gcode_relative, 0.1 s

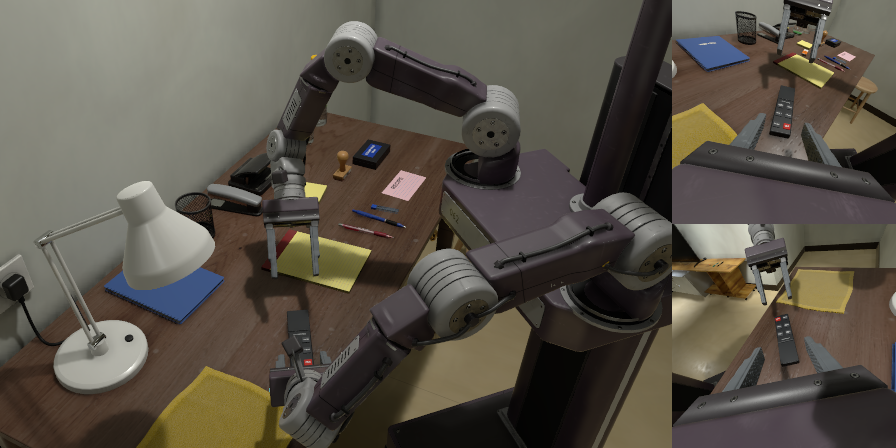R 449 -198 109, 17 76 -63, 97 -23 -1, 70. L 492 -8 69, -19 -82 -54, -97 23 0, 62. Camera 679 677 918, -27 -75 -61, -94 33 1

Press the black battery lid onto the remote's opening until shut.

T1 G91 G1 X0.0 Y0.4 Z0.1
T2 G91 G1 X0.3 Y1.1 Z1.0
